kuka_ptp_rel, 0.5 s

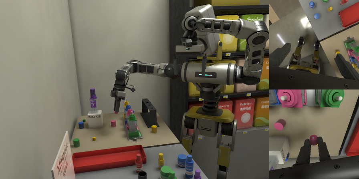R joints 25 95 -26 114 -97 81 60, 370 -457 987, 18 -13 -98, 60 80 0, 18. L joints 138 6 -106 70 138 -98 61, 404 -10 1237, 0 0 -100, 0 -100 0, 110. Torso joints 422. Base. Camera 1290 244 1395, -83 -51 -24, -51 86 -5

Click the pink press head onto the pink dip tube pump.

R: PTP_REL {A1 8.77, A2 21.81, A3 -11.77, A4 18.62, A5 10.52, A6 -10.95, A7 12.33}
R: GRIP(8.2)
L: PTP_REL {A1 -0.08, A2 -0.19, A3 -0.02, A4 -0.27, A5 -0.01, A6 -0.07, A7 -0.07}
